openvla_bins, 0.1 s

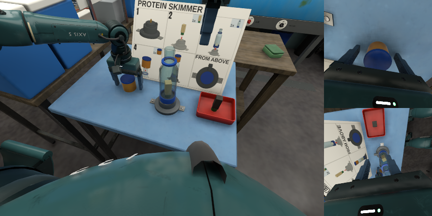R 104 -179 328, 0 63 78, -20 76 -62, 47. L -142 -101 582, -1 62 78, -97 -19 15, 98. Base. Head 14 51. Camera 1171, 0 -62 -78

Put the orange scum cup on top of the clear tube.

144 128 128 128 128 128 109 128 128 128 128 128 128 228 128 128 128 128 128
